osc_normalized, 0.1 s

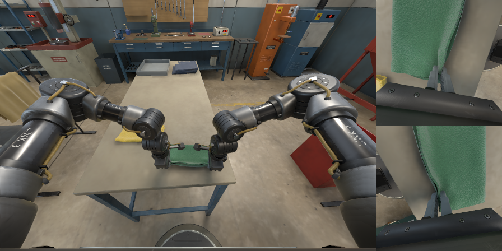R 427 -106 841, 14 9 -99, 99 -4 13, 9. L 435 97 841, 12 -10 -99, -99 4 -13, 9. Base. Head 0 45. Camera 129 0 1405, 71 0 -71, 0 -100 0

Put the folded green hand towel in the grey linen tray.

[0.007, 0.000, 0.031, 0.008, 0.016, 0.002, 0.92, 0.007, 0.000, 0.025, 0.001, 0.014, 0.001, 0.92, 0.000, 0.000, 0.000, 0.000, 0.000]
